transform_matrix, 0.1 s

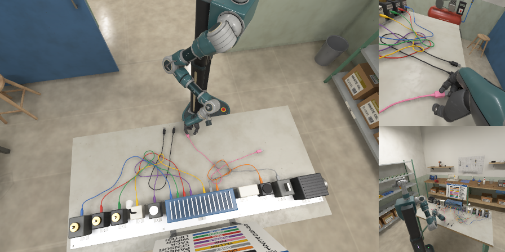R 83 -451 38, 18 -33 -93, -88 -48 0, 15, tips 15 26 125, 15 68 126, 6 44 74, -10 40 66, -21 38 59. Base. Camera 277 -820 1142, -19 34 -92, 86 51 1
matrix: 0.440 -0.880 0.179 0.083 -0.815 -0.475 -0.332 -0.451 0.377 0.001 -0.926 0.038; gripper: 0.015; thumb: 0.015 0.026 0.125; index: 0.015 0.068 0.126; middle: 0.006 0.044 0.074; ring: -0.010 0.040 0.066; little: -0.021 0.038 0.059
base: 0.000 0.000 0.000

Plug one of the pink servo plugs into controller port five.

matrix: 0.432 -0.880 0.196 0.080 -0.805 -0.474 -0.357 -0.441 0.407 -0.003 -0.913 0.039; gripper: 0.014; thumb: 0.015 0.026 0.124; index: 0.015 0.067 0.125; little: -0.021 0.039 0.059
